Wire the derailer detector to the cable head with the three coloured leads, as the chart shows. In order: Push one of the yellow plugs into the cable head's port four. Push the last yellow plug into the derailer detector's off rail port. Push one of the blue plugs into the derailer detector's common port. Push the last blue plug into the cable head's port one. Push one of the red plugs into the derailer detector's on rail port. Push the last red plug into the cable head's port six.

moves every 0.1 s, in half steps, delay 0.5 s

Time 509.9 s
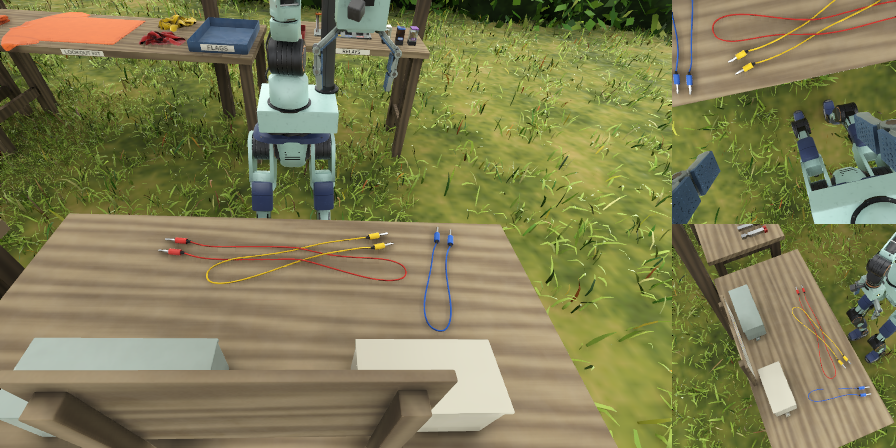C545 R515574431500600499400500492138e473502507

hold
B505500500
B517500500
B533499500
B547499500
B553499499
B552499499
B545499500
B533499500
B516500500
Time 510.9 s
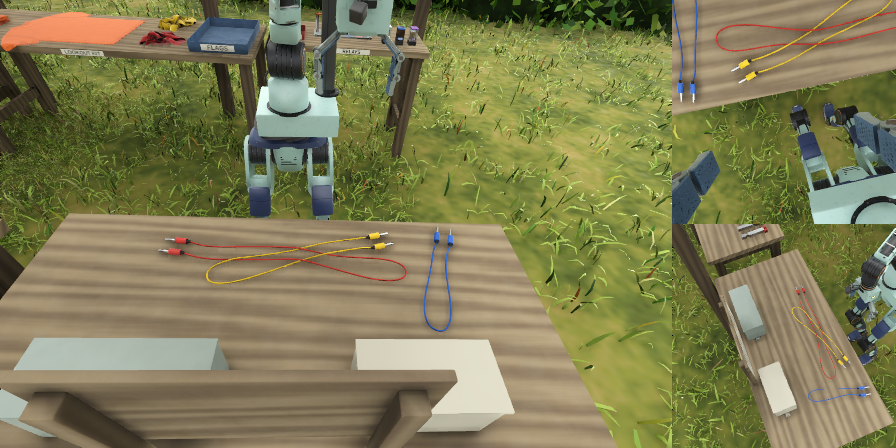C545 R516574418500600499400500492138e474502495

hold
hold
hold
hold
hold
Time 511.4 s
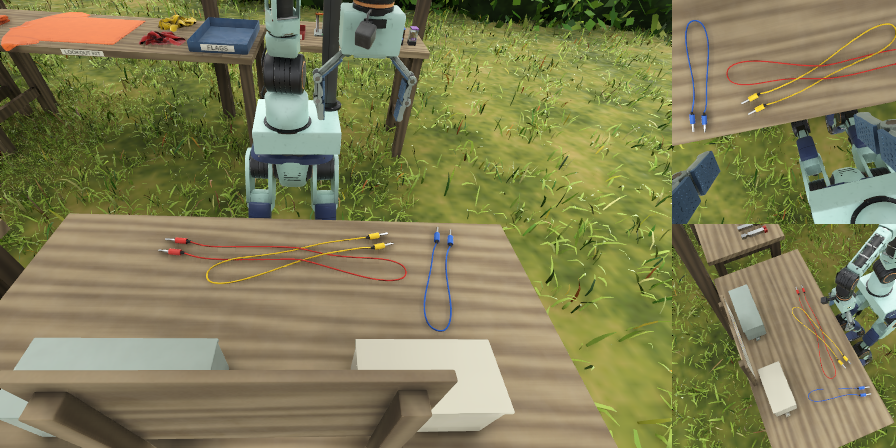C545 R517574396500600500400500492138e475502473

hold
R503510501499490498460
R504522499497480495460
R510538501495472492460
R514552500493468493460
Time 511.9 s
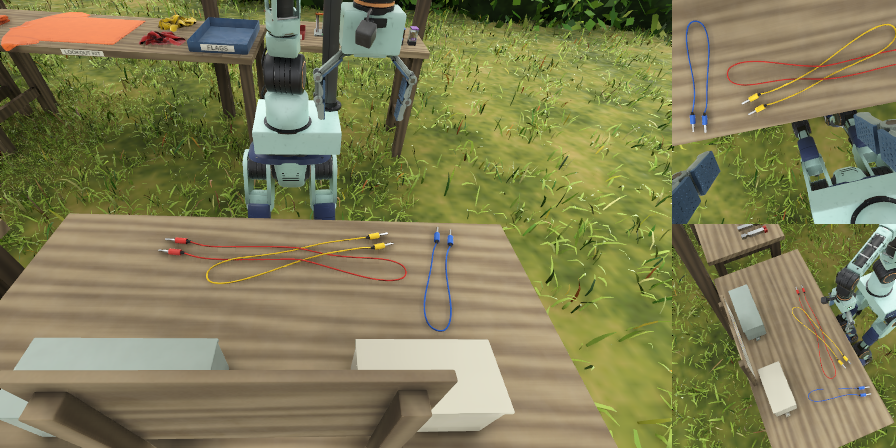C545 R517574398500600499400500492138e475502474

R516562499493466493460
R517564501493464490460
R516564502493464490460
R517564501492464491460
R517564501492464491470
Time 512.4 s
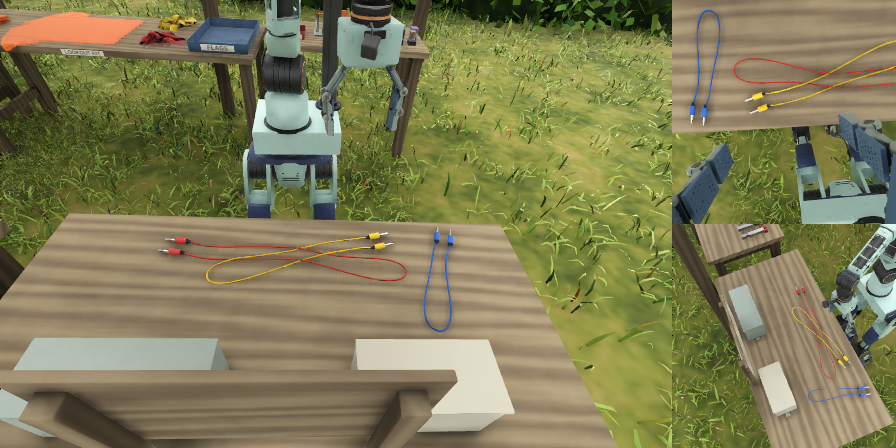C545 R519582398504600496404503473101e475501476

R517564501493464490500
R517564501493464490500
R517564501493464493500
R517564501493464493500
R518564502493466490500
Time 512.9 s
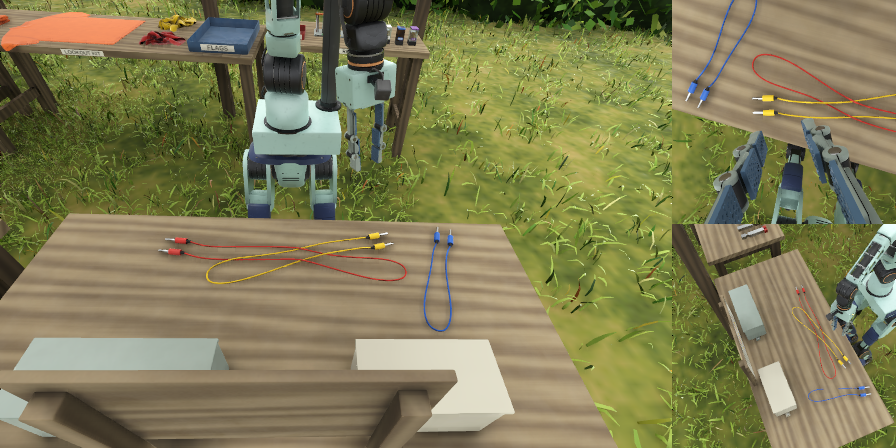C545 R524600398514599493419508442028e475502475

R516562502493466490500
R516564502492464491500
R517564501492464491500
R517564501492464491500
R517564501493464490500
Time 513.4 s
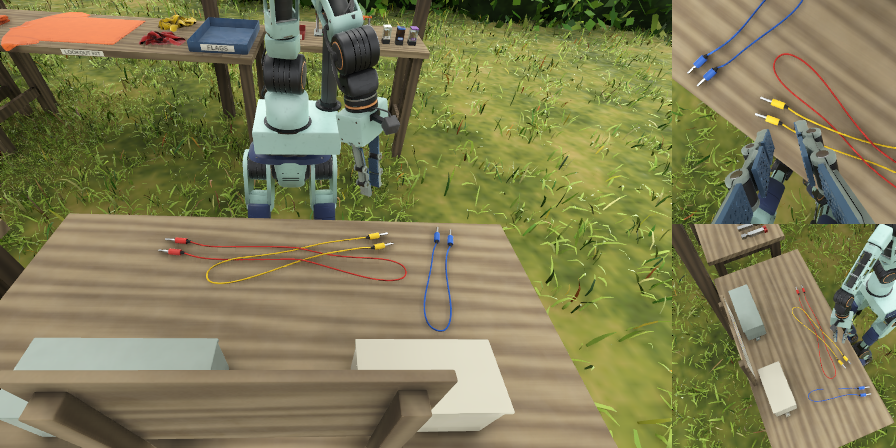C545 R529617398524597495444509418027e473504465

R517564501493464490500
R517564501492464491500
R516562502493464493500
R516554502495464492500
R513544501493466490500
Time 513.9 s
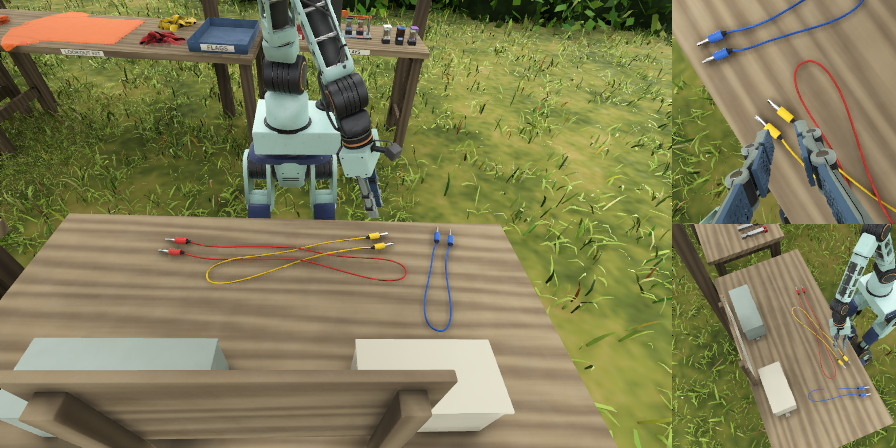C545 R533635398534594498475507403027e470509448

R508532502493474493500
R504518499495484496500
R503508501499492498500
hold
R500500500500500500500
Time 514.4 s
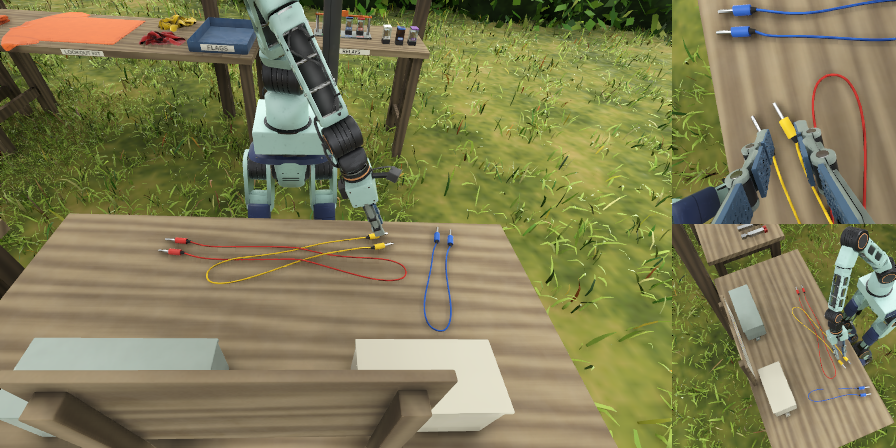C545 R538651398541591506510502401027e463522430

hold
hold
R500506500500496500500
R502514499500490500500
R503526498500484500500
R505534497500482500500
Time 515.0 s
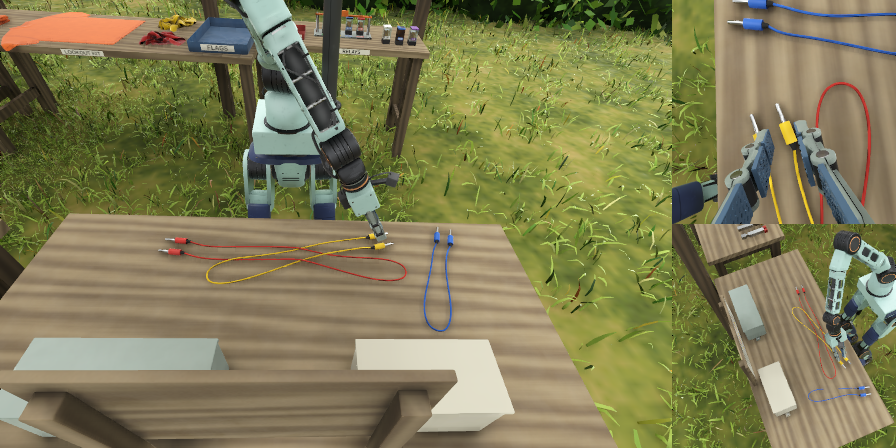C545 R538653398542591507518500402027e462524427

R506538498500486500500
R503538501500492500500
R500534500
R500526500
R500518500
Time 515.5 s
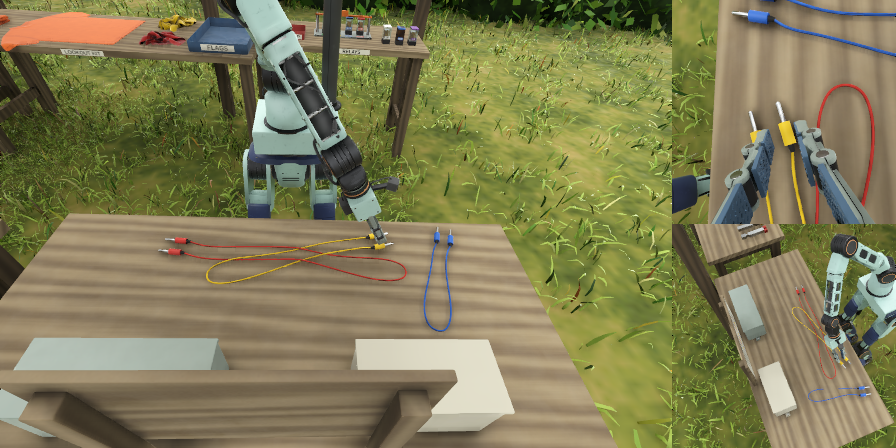C545 R539658398541591512528500404027e462530422

R500512500
hold
hold
R500500500500498500473
hold
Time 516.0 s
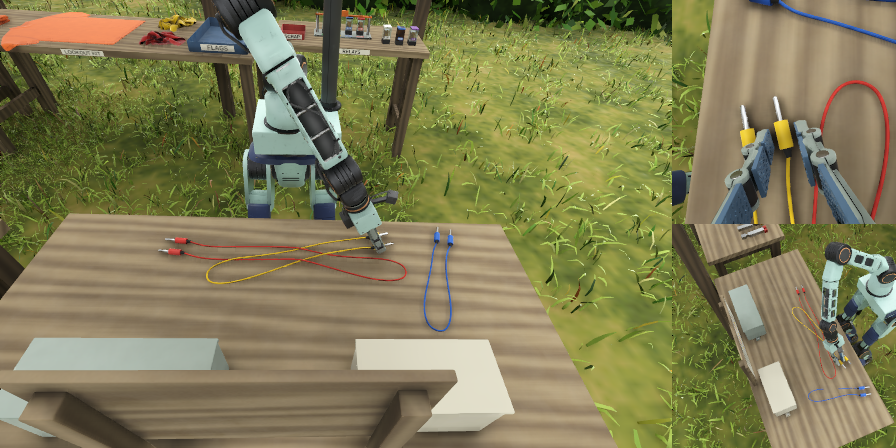C545 R539666398540590513531500405027e463535416

hold
hold
hold
hold
hold
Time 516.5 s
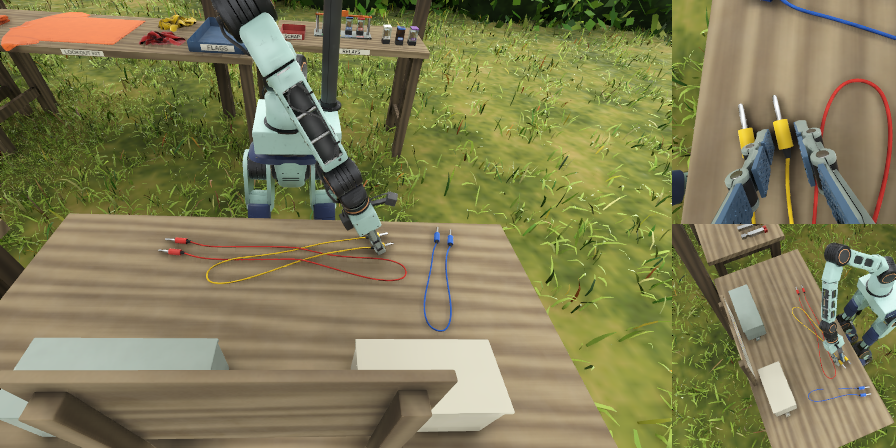C545 R539667398540591514532500405021e464536416

hold
R496486498500504500500
R488468493500508500500
R470448486500520500500
R452436479500530500500
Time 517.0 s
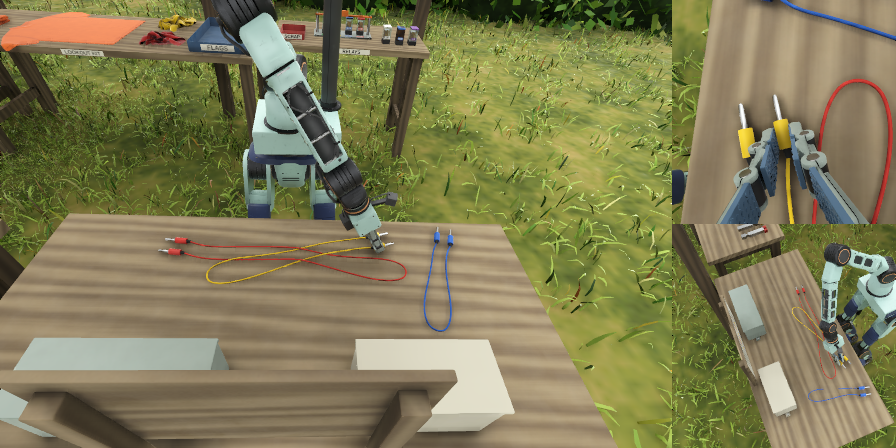C545 R539667398540591514532500405015e464536416

R430444470500536500500
R416462464500536500500
R406480459500538500500
R403490461502538499500
R403496461502536499500
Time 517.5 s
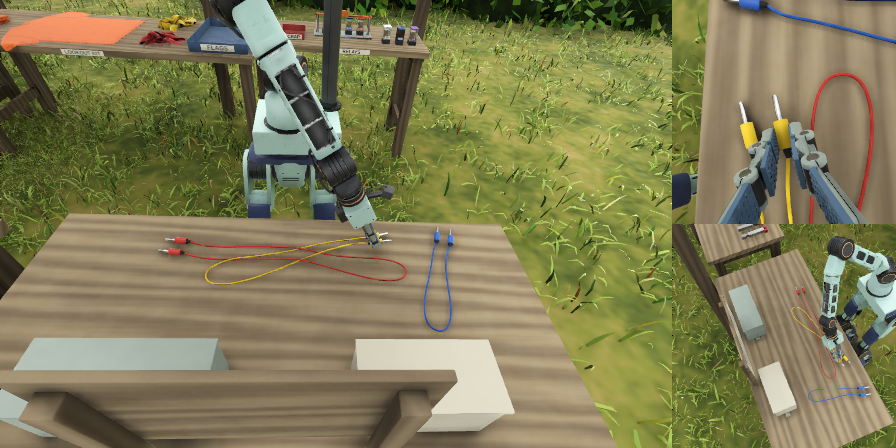C545 R533657395542591507518499402015e459527424

R400498460501536502500
R403498461499538503500
R402498459499538503500
R404498463500536500500
R402498459500538500500
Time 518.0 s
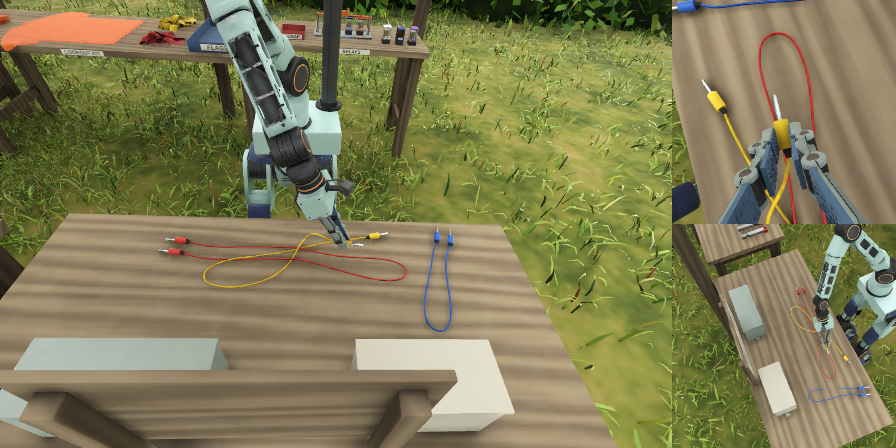C545 R508651385542590493483500401015e445522436

R403498461500538500500
R403498461501536502500
R400498460499538503500
R404498463498538501500
R401498462498536501500
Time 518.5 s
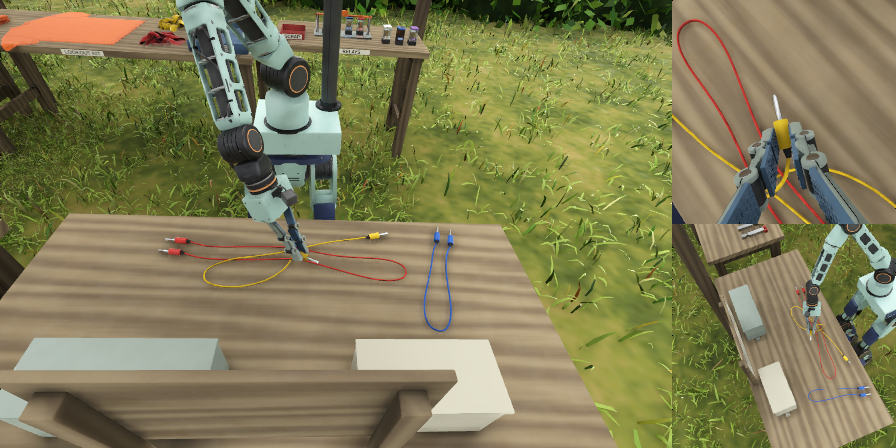C545 R482650374537590479450500413015e437521442

R401498462500536500500
R401498462501538502500
R403498461501538502500
R403500458501538502500
R405502454498538501500
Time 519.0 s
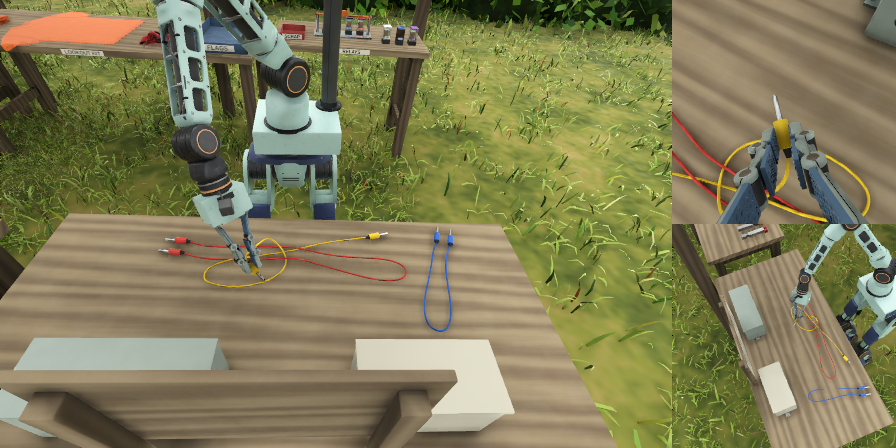C545 R455650363528590467424500435015e432522444

R413510444498538501500
R425518437499536503500
R453526435501534502500
R477528439499534503500
R494524454499524503500
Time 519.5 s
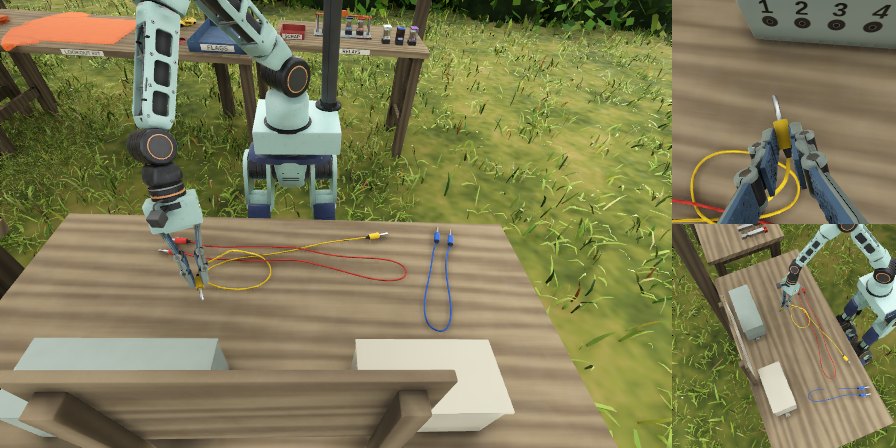C545 R429649352515591460406501466015e431525441

R501514473498512501500
R501506487498506501500
hold
hold
hold
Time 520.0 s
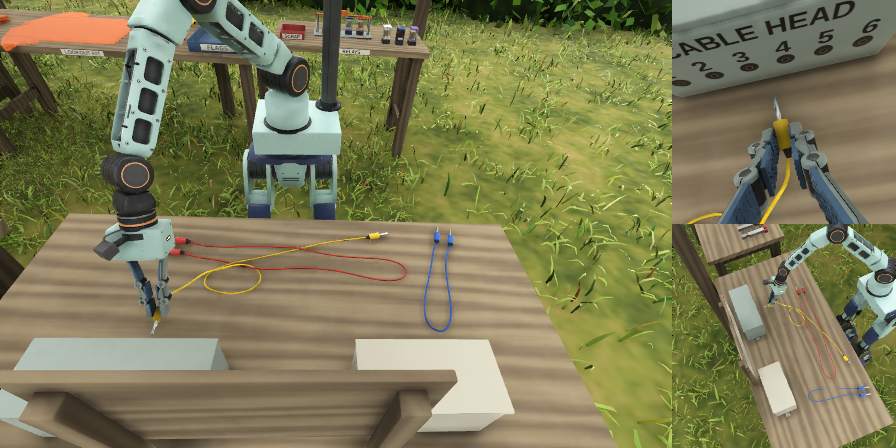C545 R417655336502591458400500495015e436534427

hold
hold
R493500493
R485498488
R483498485
R483498482500498500500
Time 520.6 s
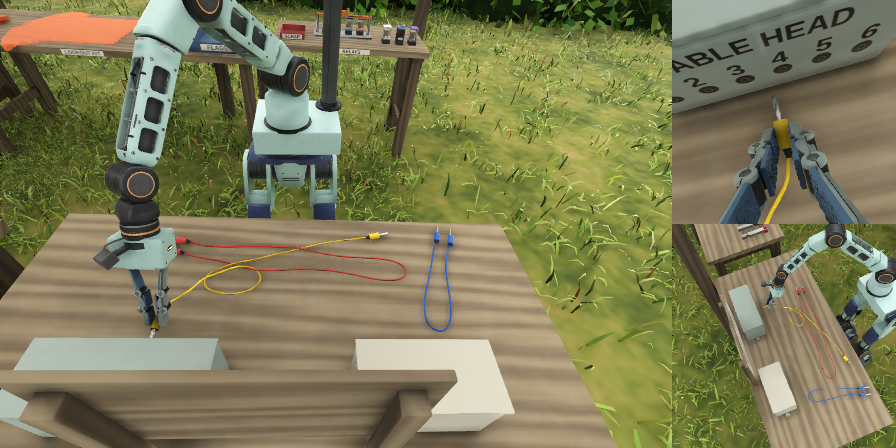C545 R417656334501590457400500498015e437534426

R488500482
R492500484
R497498485
R500498486
R501500487
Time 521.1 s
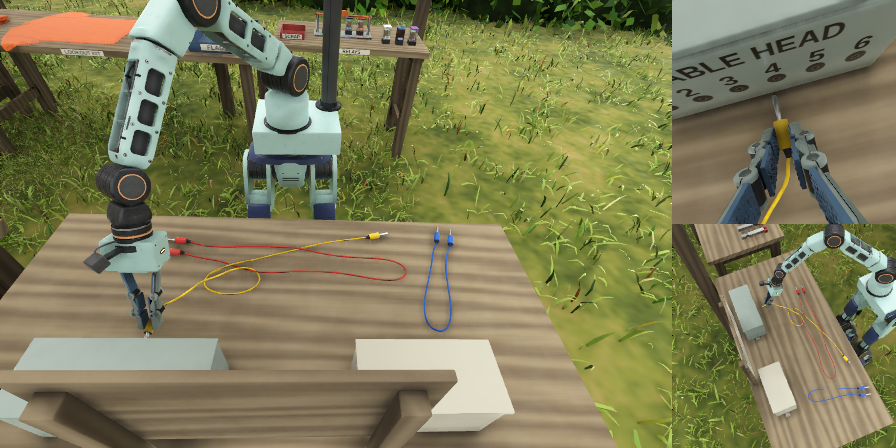C545 R414655331501591458400500497015e436537424

R501502490
R499500491
R500500493
hold
hold
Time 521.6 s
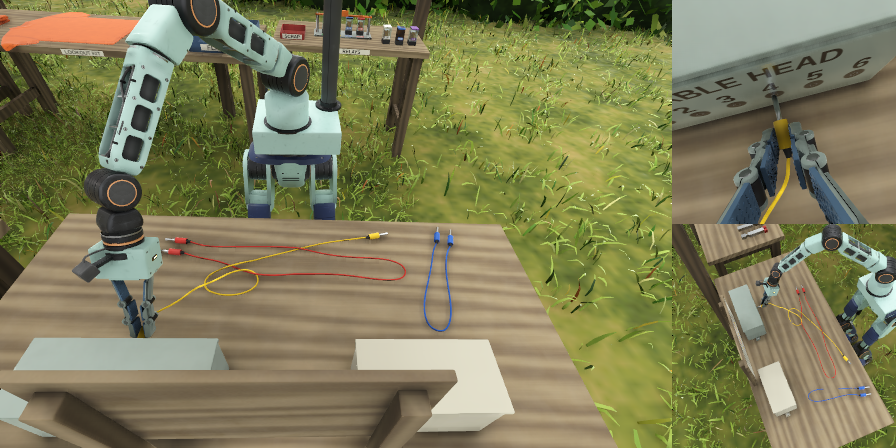C545 R413655327501591458400500497015e436539422

hold
R500500493
R501500487
R501498483
R501498480498500501500
R502498477496500501500
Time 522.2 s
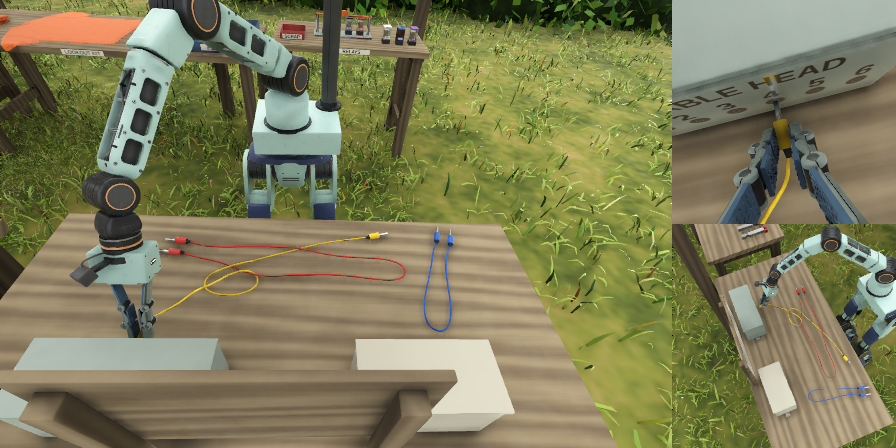C545 R413656326501591458400500497015e436540421

R501498480
R502498477
R501498473
R501496473
R502496477
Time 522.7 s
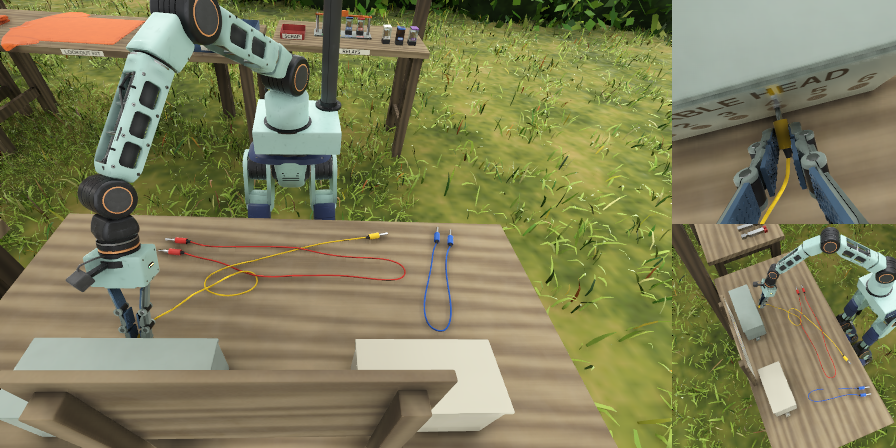C545 R413655323501591458400500497015e437542419

R502496477
R502496477494502502500
R501496476
hold
hold
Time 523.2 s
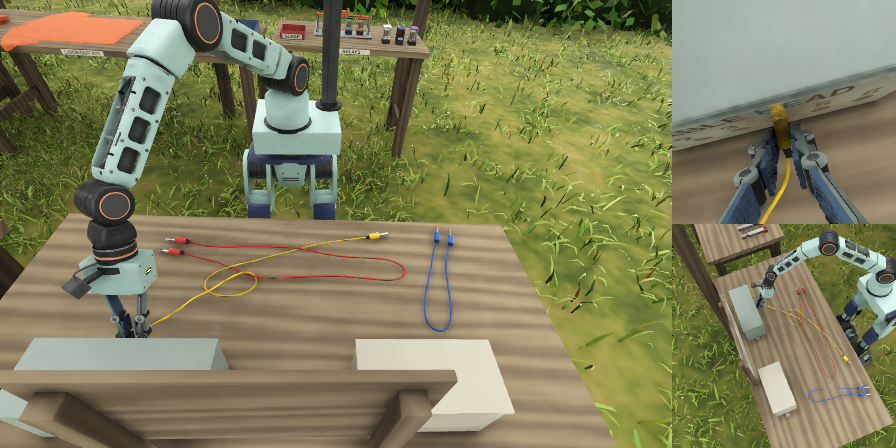C545 R413656320501591458400500497015e437545418

R502496484496500501500
R500498493497498499500
R501498497
R501500502500500500500
R501500502500500500500
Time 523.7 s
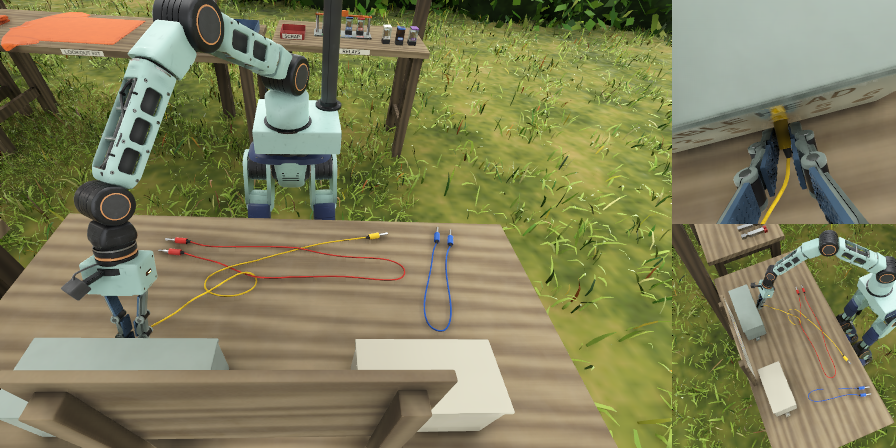C545 R413656320501591458400500498015e438545417

hold
hold
R499500503500500500512
hold
hold
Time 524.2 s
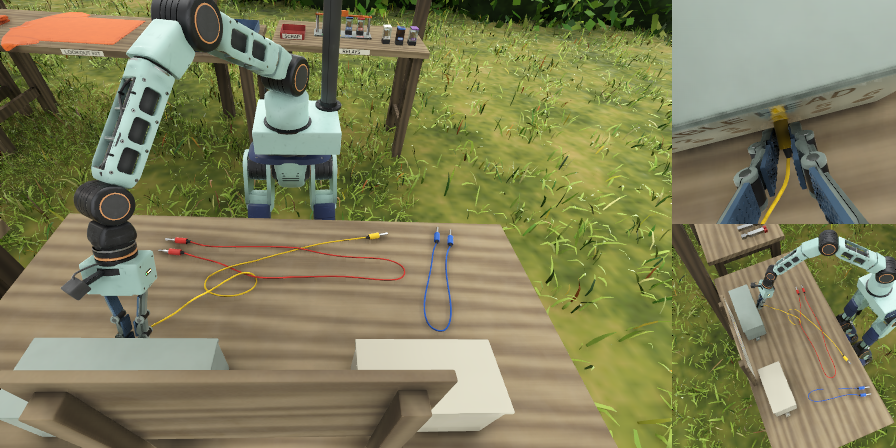C545 R413656320501591458400500497015e437544418

hold
hold
hold
hold
R499486506500496500500
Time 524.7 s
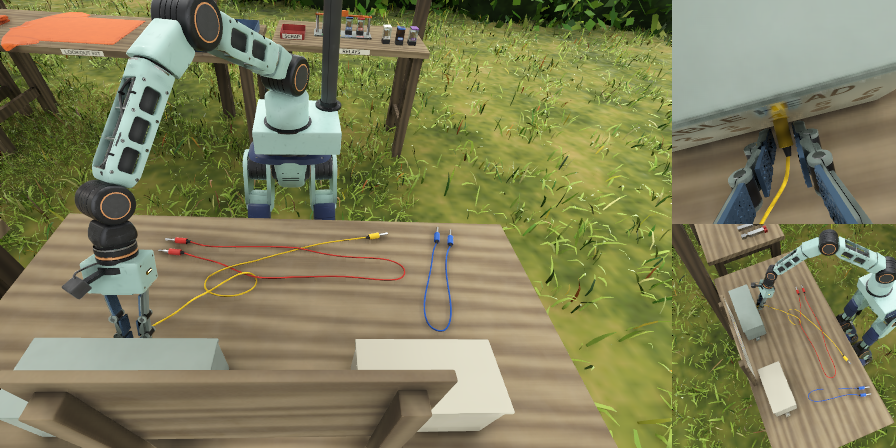C545 R413656320501591458400500497027e437544418

R503470515500492500500
R520454535500482500500
R544450552500472500500
R567462561500468500500
R582480563502466499500e507452543
R590494561502466499500e508462538
R592498559502466499500e505468533
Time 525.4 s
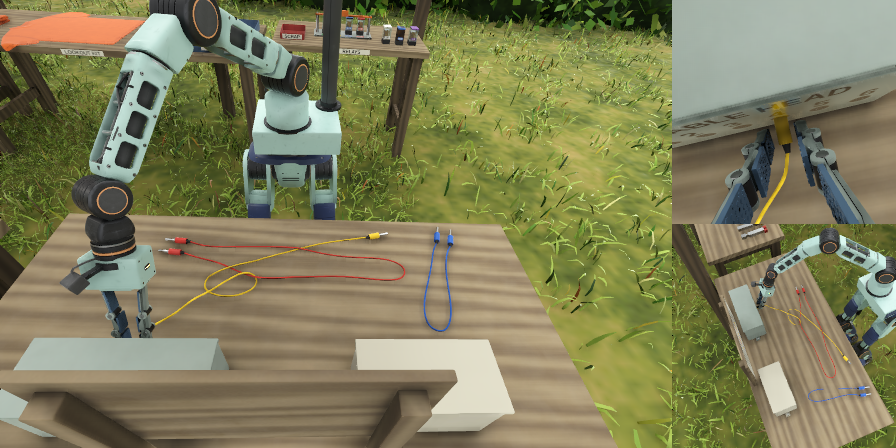C545 R414651323503591458400500493027e436539422

R593500561502464499500e504472531
R592500559501466497500
R592502559501466497500
R593502561502464499500
R592502559500466500500
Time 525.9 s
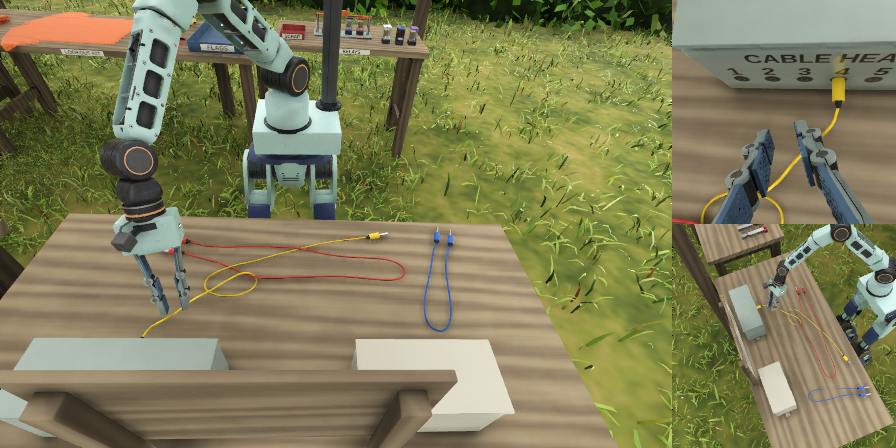C545 R434645339515591460407499463027e437526435

R593502561500466500500
R593500561502466499500
R593502561502466499500
R592502559501466497500
R593502561501464497500
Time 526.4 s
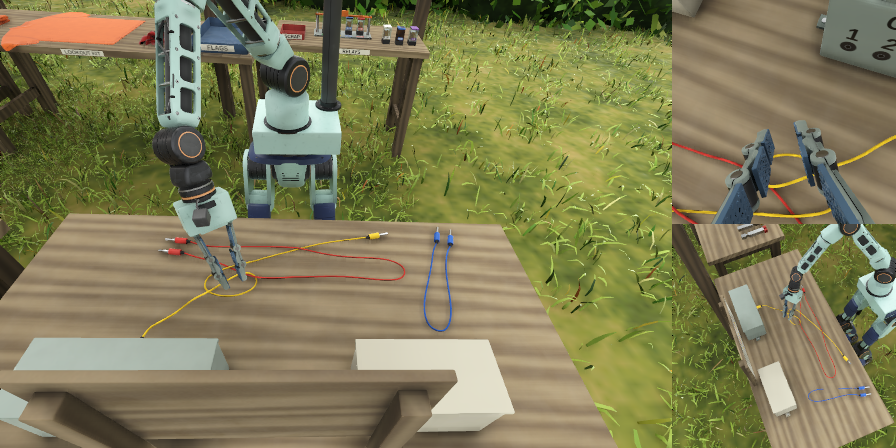C545 R459645356527591467424499435027e439520441

R591500562502466499500
R593502561502466499500
R592502559500466500500
R591504562500466500500
R591504562502466499500
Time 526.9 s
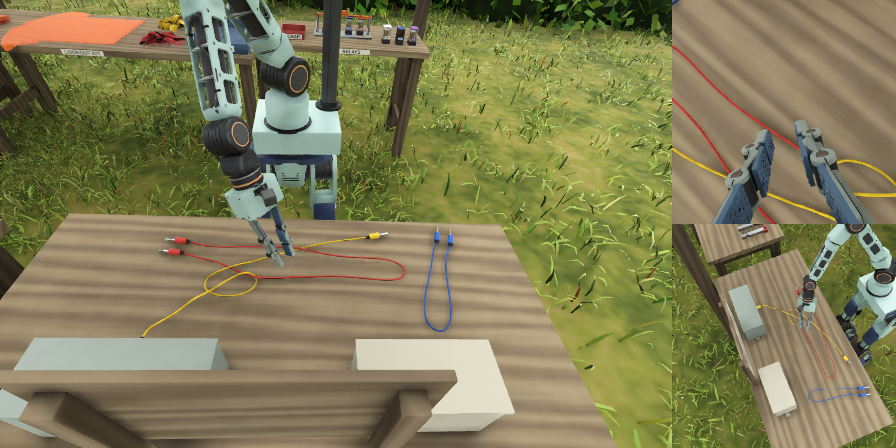C545 R484646373536591477448499415027e442517444

R590508561501466497500
R589516559501466497500
R585522557500466500500
R576526550500466500500
R561526541500468500500
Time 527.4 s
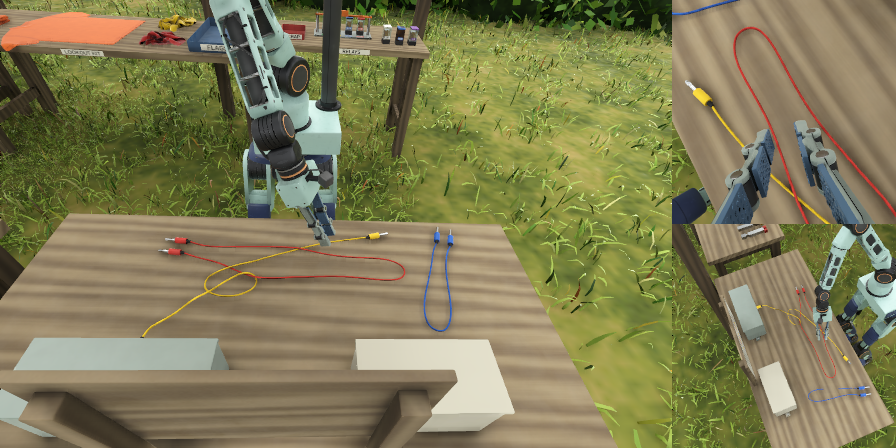C545 R508647390540591490477499403027e450516442

R540518529502476499500
R524512518502484499500
R510506508499492498500
hold
R499498498500500500500
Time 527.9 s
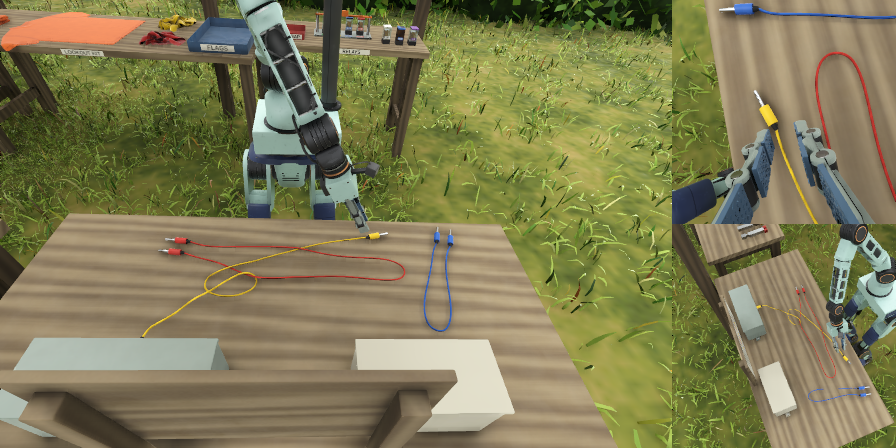C545 R531652405542591503509499400027e459520433

hold
hold
R502510499500494500500
R503520498500486500500
R504534495500484500500
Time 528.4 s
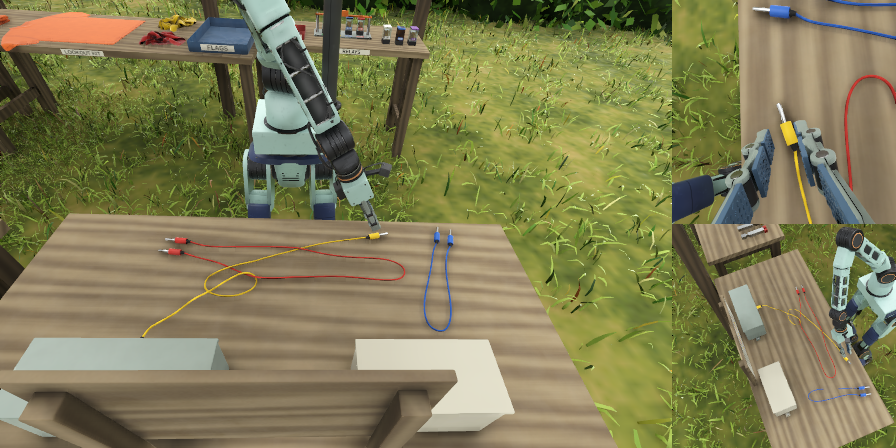C545 R535655408541591508520499402027e460522430

R504544495500486500500
R505542497500490500500
R502536499
R500524500
R498516501
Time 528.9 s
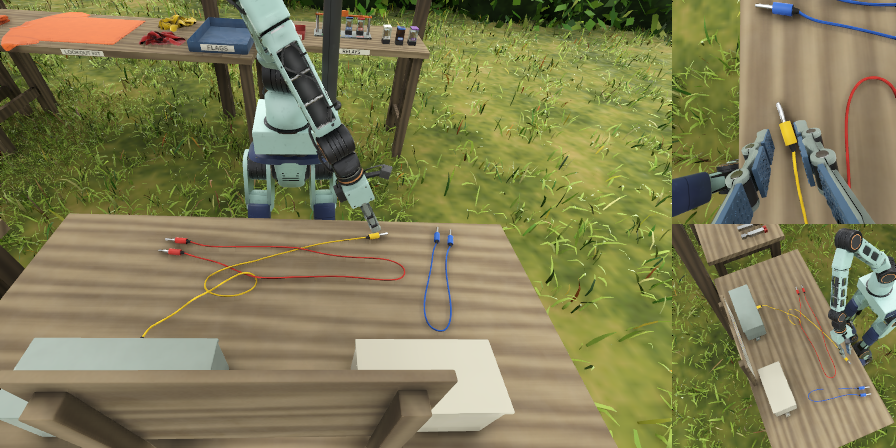C545 R536657408541591511526500403027e461526426

hold
hold
hold
R500500500500500500473
hold
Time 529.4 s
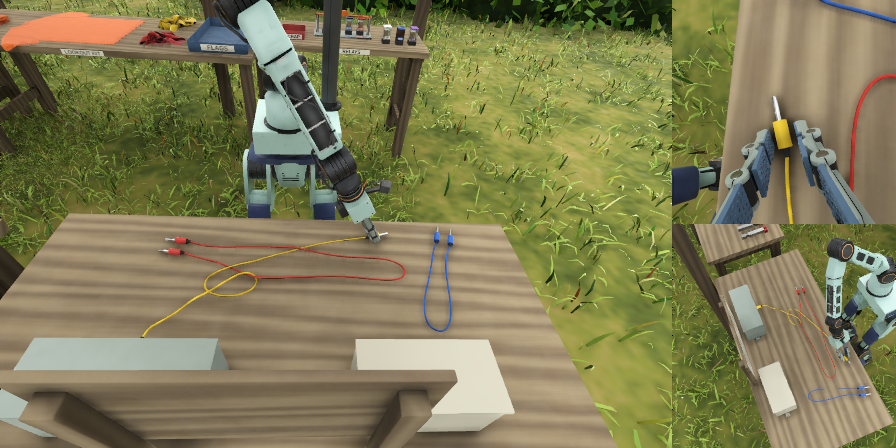C545 R536667407540591513532500405027e462532419

hold
hold
hold
hold
hold
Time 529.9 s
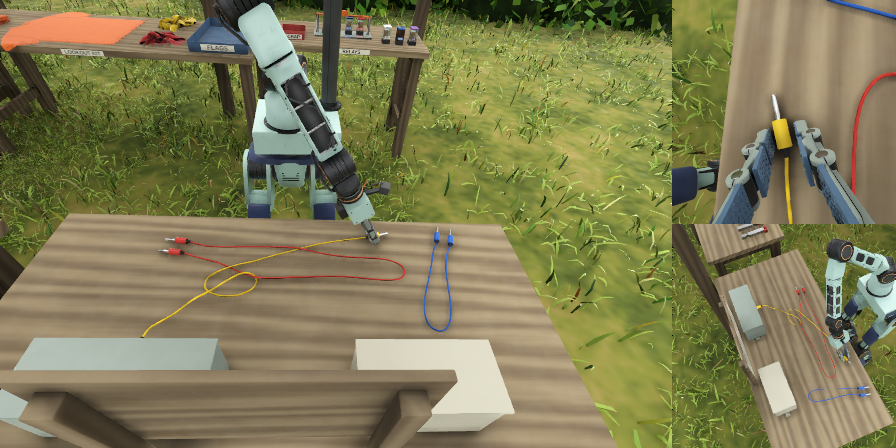C545 R536667407540591513532500405018e462532419

hold
R501492497500502500500
R501482494500506500500
R504470488500516500500
R505460482500528500500
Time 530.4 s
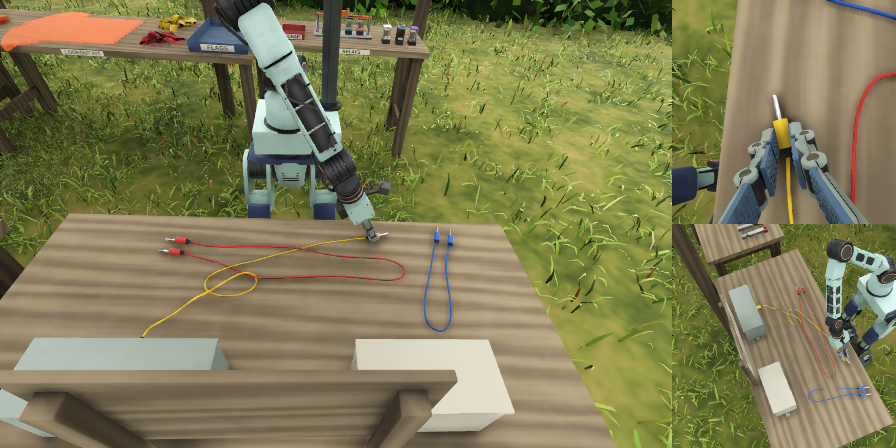C545 R536667407540591513532500405015e462532419

R509458473500534500500
R510460465500538500500
R512466456500538500500
R513474453500538500500
R515480450500538500500
R515486447500538500500
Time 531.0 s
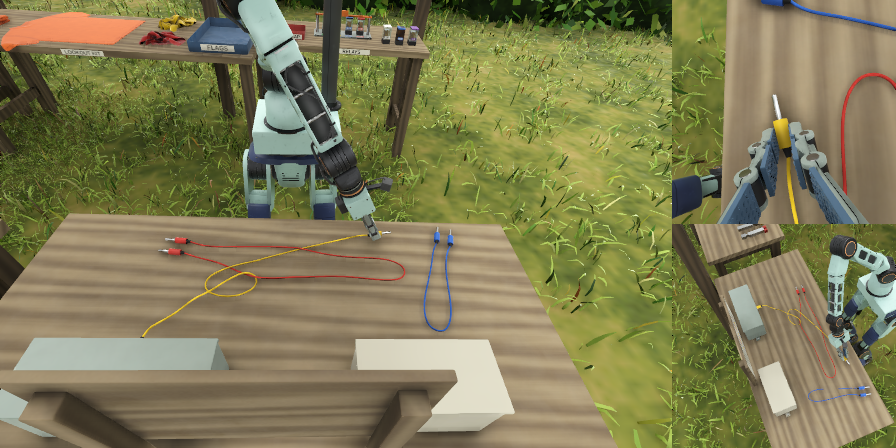C545 R537660404541591507517500401015e463525426

R515490450500538500500
R515492447498538501500
R515496447498538501500
R515496447500538500500
R514496445500538500500
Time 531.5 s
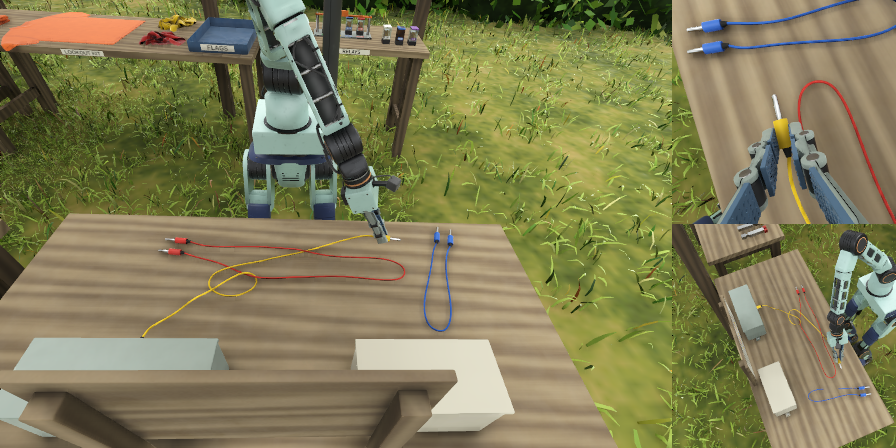C545 R541652392541591492481500402015e471520431

R515498447498538501500
R515498447499538503500
R514498448499540503500
R513500446498540501500
R513502446498538501500
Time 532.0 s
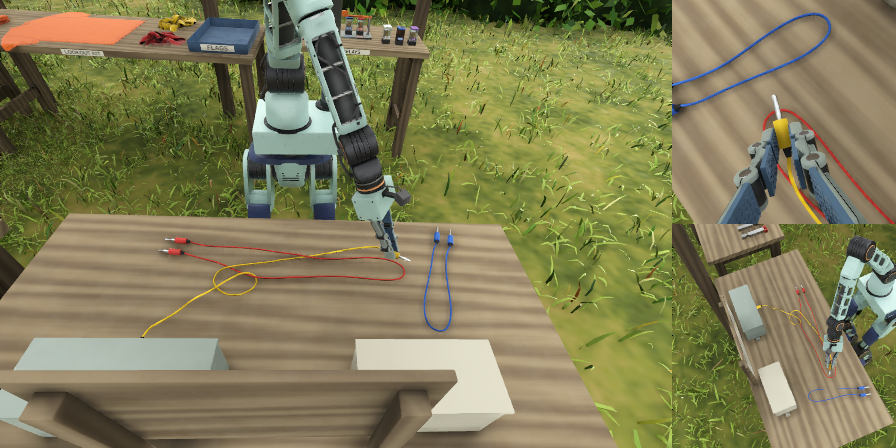C545 R545650377536591478448501415015e485519434

R513504446498538501500
R511506447498538501500
R510508446498538501500
R508510447498538501500
R506514448497538499500
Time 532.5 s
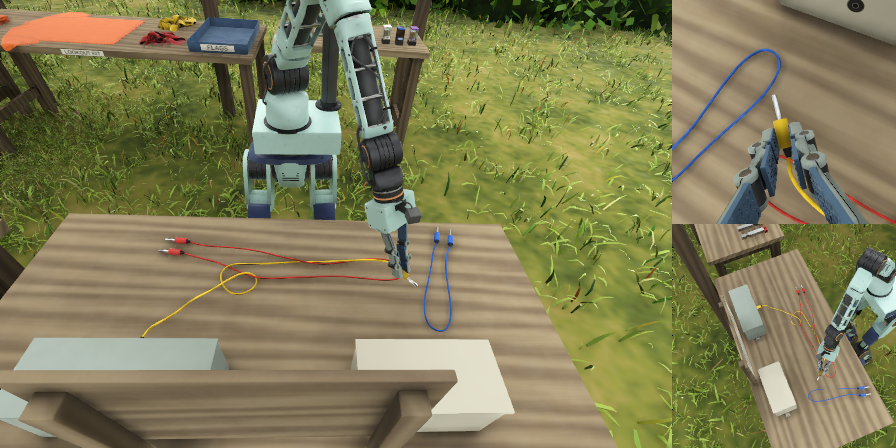C545 R549650363526591467421500439015e504523437

R506518451497538499500e565558505
R502518456498536501500e560560504
R501516466498530501500e546552501
R499512477500520500500
R498508487499510498500
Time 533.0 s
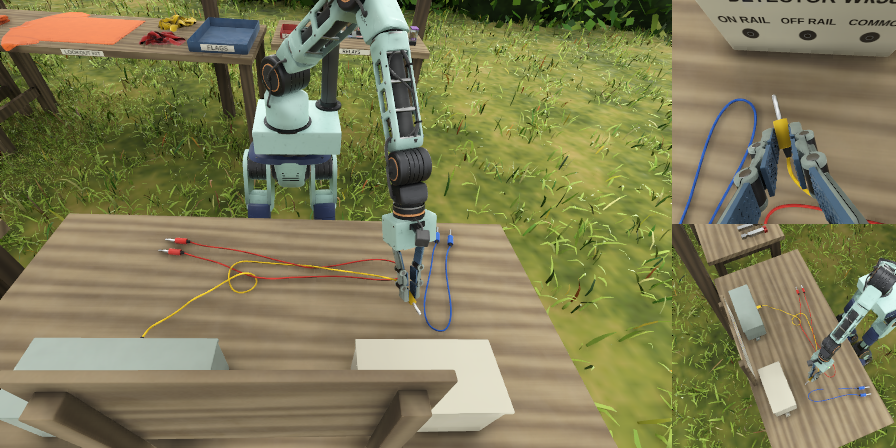C545 R552652348512591460404500471015e523534439

R499504491
hold
hold
hold
hold
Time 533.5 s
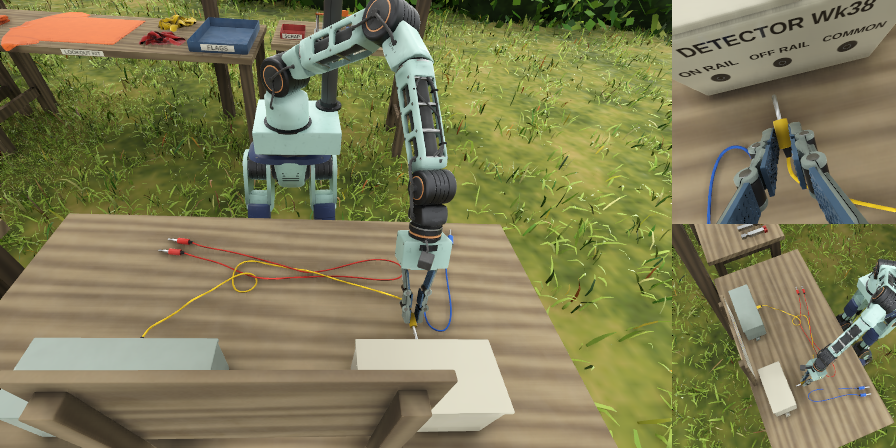C545 R553656339501591458400500497015e533546439

R494498494
R487498487
R485496481
R487496480
R490498481
R492500484
R496500486500502500500
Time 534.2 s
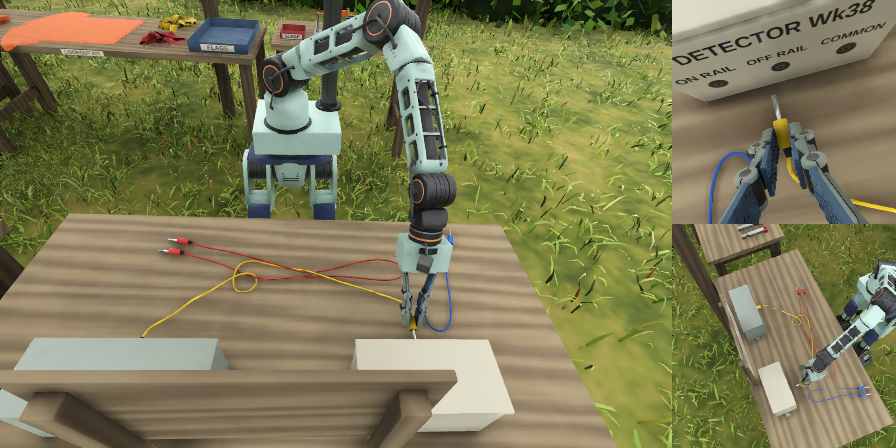C545 R552656337501590457400500498015e532546438

R498498487
R501500487
R501500487
R501500490
R500500493
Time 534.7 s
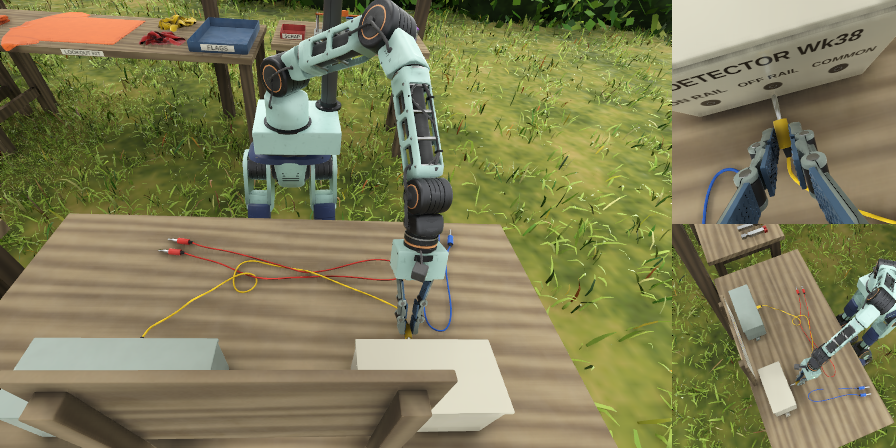C545 R549655332501591458400500498015e530548434

hold
hold
hold
R500500493
R500500488
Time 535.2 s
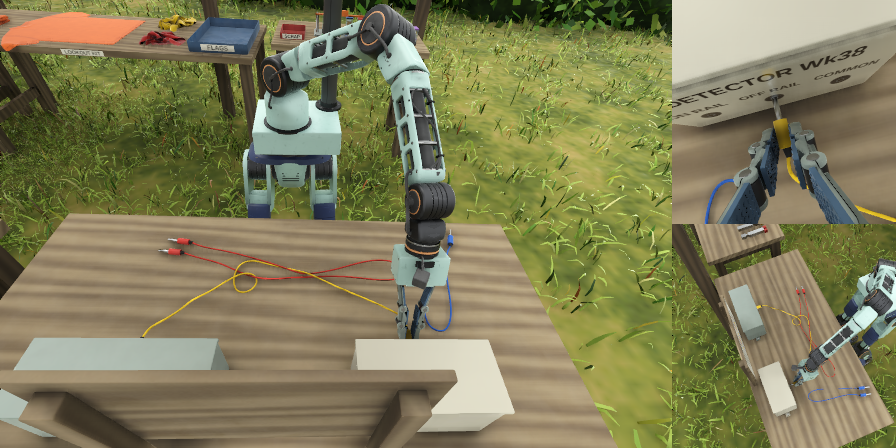C545 R549655329501591458400500498015e530550432

R499498484
R498498479497500499500
R498498475
R498498475496500501500
R498496475
R499498469
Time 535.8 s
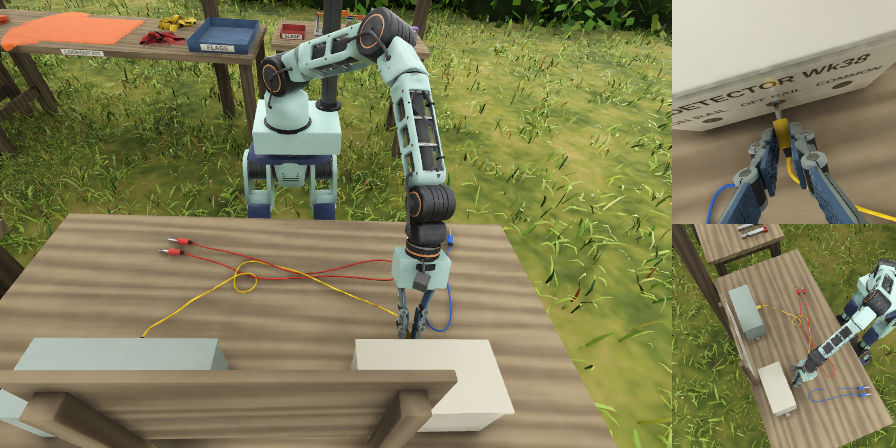C545 R549655328501591458400500498015e529551431

R497496466
R497496466
R498494475494500499500
R497494473
hold
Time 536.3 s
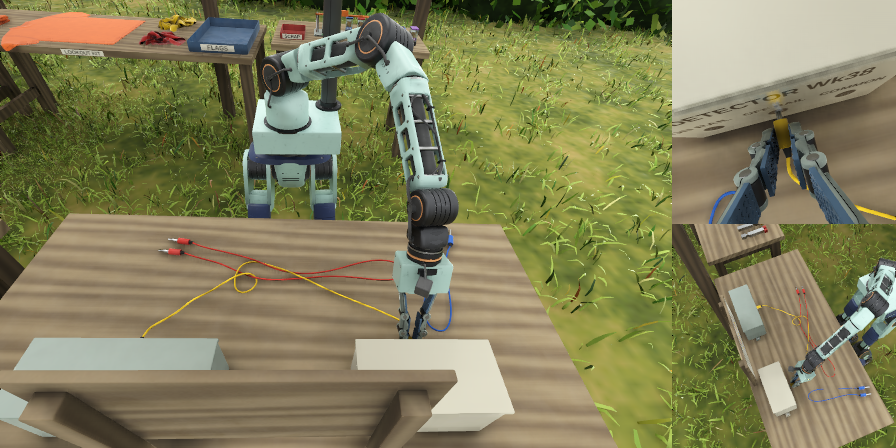C545 R550655326500591459400500498015e529553429

hold
R498496482
R499498491496500501500
R499498498
R499500503500502500500
